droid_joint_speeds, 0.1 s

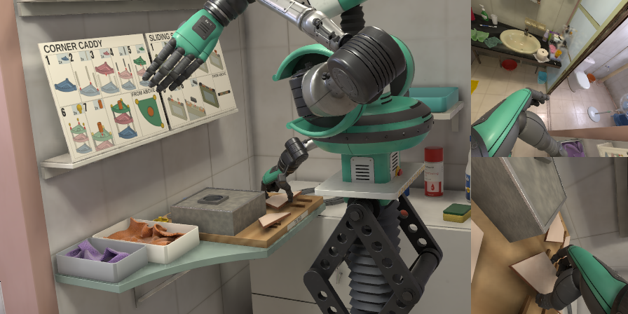R joints 6 66 -42 118 3 -68 51, 393 -352 889, 0 -45 -89, 100 1 0, 43, tips 15 7 124, 15 87 125, 6 44 71, -10 40 64, -21 39 57. L joints 77 132 -23 141 103 -89 143, 262 405 1396, 81 -13 -57, 12 -92 38, 96, tips 15 12 123, 21 -106 124, 4 -106 125, -13 -107 122, -28 -104 102. Torso joints 388. Base. Camera -465 1421 1472, 48 -85 -22, -87 -48 -7

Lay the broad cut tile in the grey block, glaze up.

[0.01, 0.06, 0.04, 0.09, 0.07, -0.05, -0.01, 0.71, 0.000, 0.000, 0.000, 0.000, 0.000, 0.000, 0.000, 0.000, 0.000, 0.000, 0.000, 0.000, 0.000, 0.010, -0.008, 0.01, 0.01, -0.01, 0.00, 0.00, 0.00, -0.01, 0.00, 0.000, 0.000, 0.000, 0.000, 0.000, 0.000, 0.000, 0.000, 0.000, 0.000, 0.000, 0.000, 0.000, 0.000, 0.000, 0.000, 0.000, 0.000, 0.00]
